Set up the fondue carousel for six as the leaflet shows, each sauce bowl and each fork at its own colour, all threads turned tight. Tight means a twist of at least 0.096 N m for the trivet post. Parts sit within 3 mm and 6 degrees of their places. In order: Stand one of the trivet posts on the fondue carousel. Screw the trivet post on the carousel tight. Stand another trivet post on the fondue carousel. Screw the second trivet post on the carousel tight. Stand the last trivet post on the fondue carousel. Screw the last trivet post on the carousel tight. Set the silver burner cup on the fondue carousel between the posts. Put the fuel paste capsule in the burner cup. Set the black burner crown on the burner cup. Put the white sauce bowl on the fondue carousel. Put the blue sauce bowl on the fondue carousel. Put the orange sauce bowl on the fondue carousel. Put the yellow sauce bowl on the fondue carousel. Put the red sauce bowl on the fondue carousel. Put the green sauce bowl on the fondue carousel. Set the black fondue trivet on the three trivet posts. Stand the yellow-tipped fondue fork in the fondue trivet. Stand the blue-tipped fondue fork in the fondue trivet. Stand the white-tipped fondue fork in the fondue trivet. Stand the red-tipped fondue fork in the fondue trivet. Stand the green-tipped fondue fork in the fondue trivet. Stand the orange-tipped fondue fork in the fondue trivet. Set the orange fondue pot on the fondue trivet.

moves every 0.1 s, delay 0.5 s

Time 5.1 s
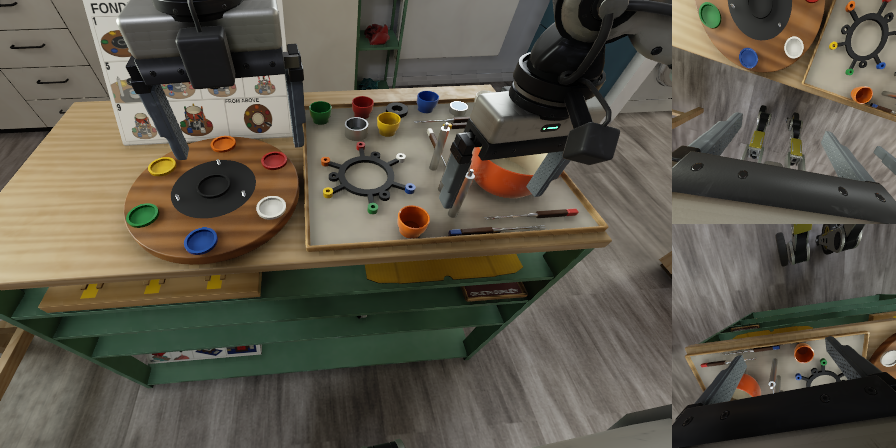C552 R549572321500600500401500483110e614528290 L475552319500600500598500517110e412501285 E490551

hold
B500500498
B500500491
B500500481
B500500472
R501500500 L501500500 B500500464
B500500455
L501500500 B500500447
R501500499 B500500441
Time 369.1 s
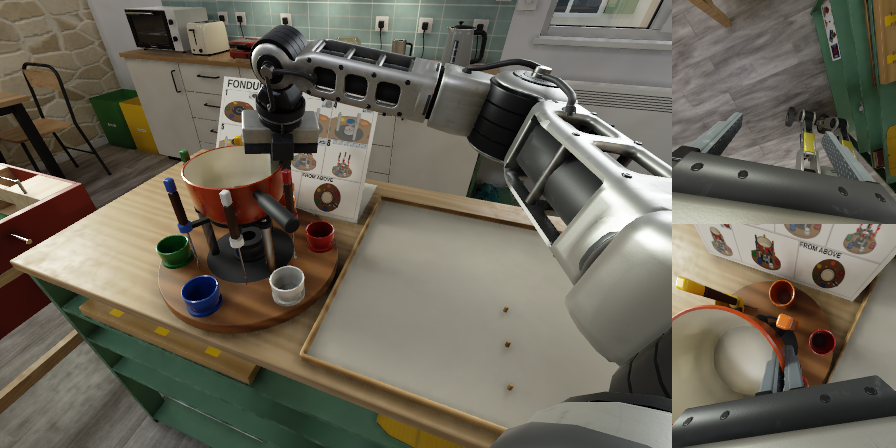C538 R475571376486596526597509522004e550529337 L391559243500600500582500557110e384525174 E466537

hold
hold
hold
hold
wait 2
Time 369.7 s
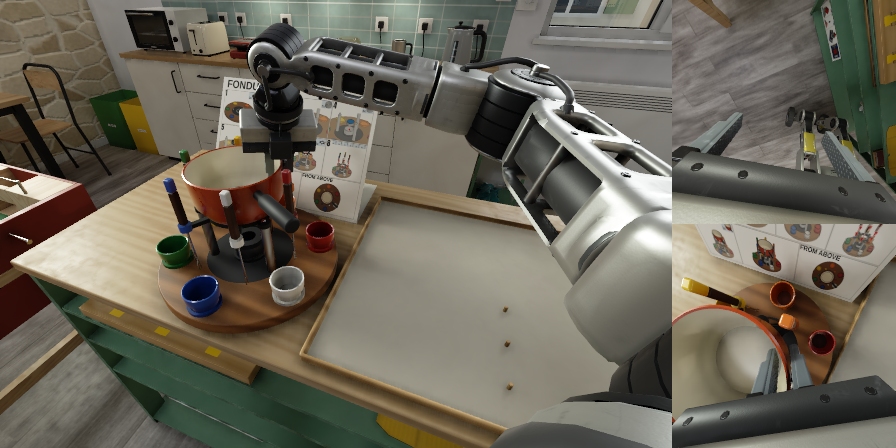C538 R475570376486595526597508522017e550528337 L391559243500600500583500557110e384525174 E466537

R502492497
R503481493500500500505
R506466489
R513458485500500500526
R527461477
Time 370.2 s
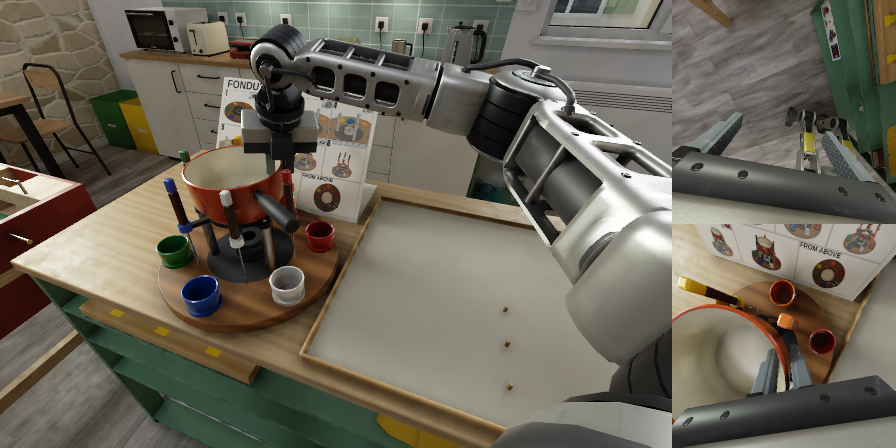C538 R475571376486596526597509522017e550529337 L391559243500600500583500557110e383525174 E466537

R540470471500500500535
R548478467
R549483466499500500528
R546486467
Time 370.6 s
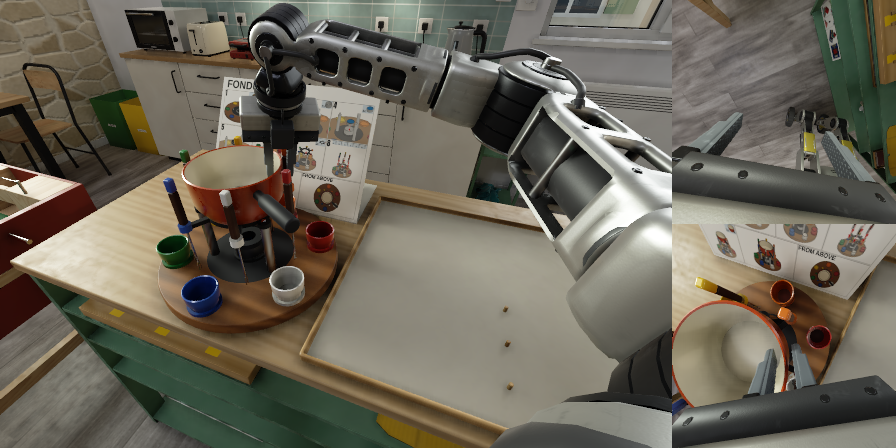C538 R477560372486596526597509522037e553524336 L391559243500600500582500557110e384525174 E466537

R541489471499500499509
R531492478
R520495485
R510498493
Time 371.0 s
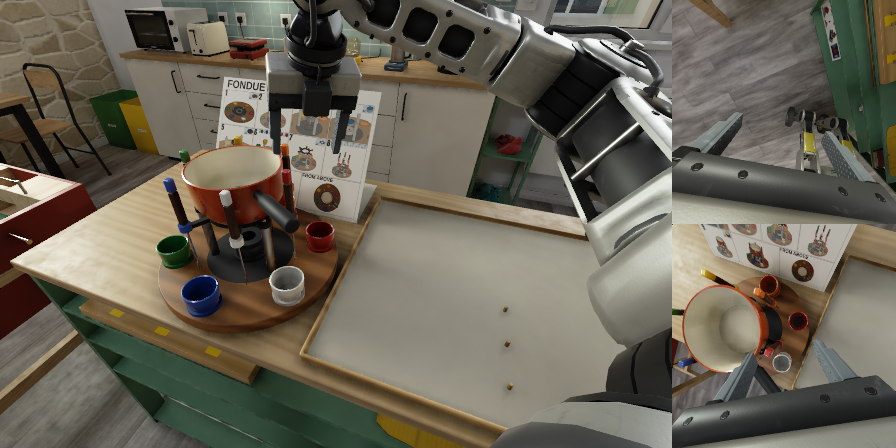C538 R497547358485595526597509522101e571522332 L391559243500600500583500557110e383525174 E466537

R503499498
hold
hold
hold
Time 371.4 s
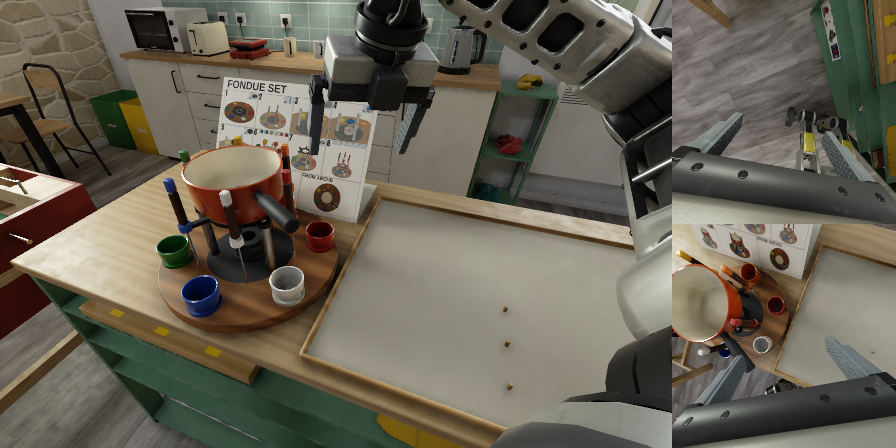C538 R511543348485595526597509522110e583523326 L391559243500600500582500557110e383525174 E466537

hold
hold
hold
hold
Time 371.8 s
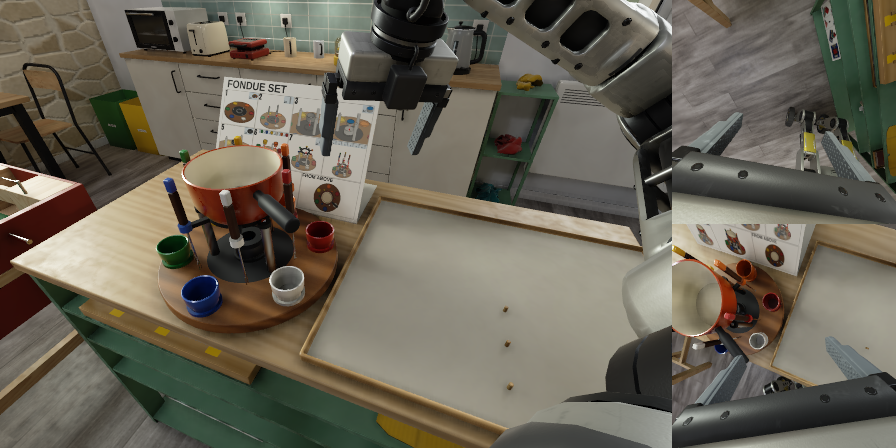C538 R511543347486596525597509522110e583523326 L391559243500600500582500557110e383525174 E466537

hold
hold
hold
hold
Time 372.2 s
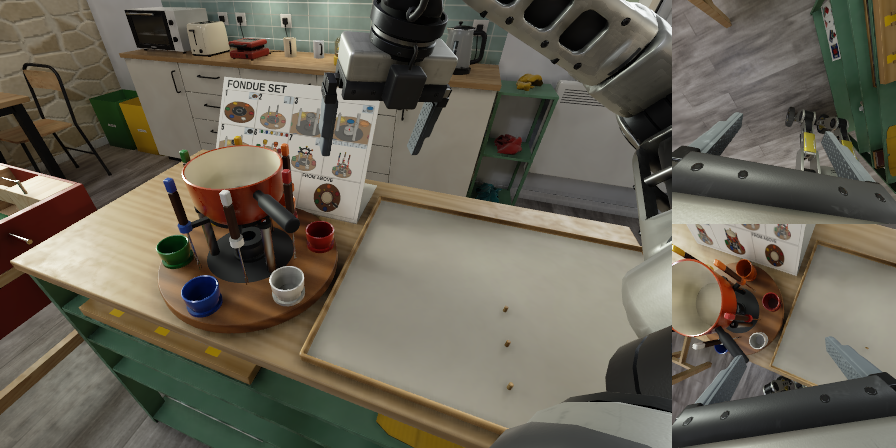C538 R511543347486596525597509522110e583523326 L391559243500600500583500557110e383525174 E466537

hold
hold
hold
hold
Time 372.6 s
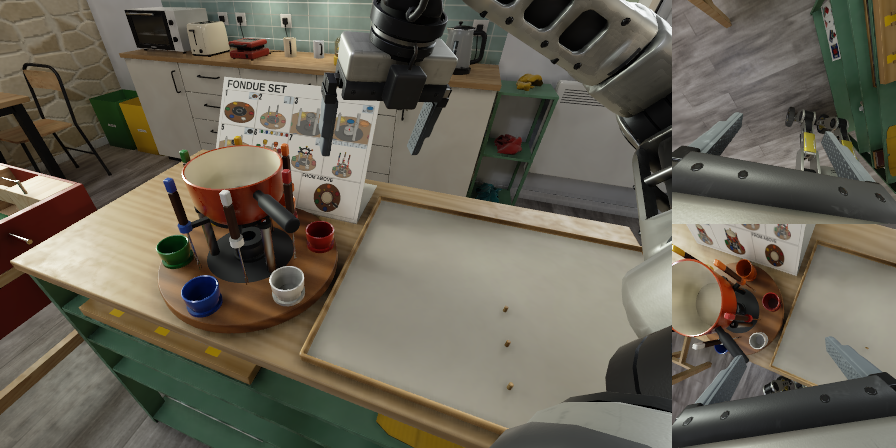C538 R511543347486596525597509522110e583523326 L391559243500600500583500557110e383525174 E466537

done
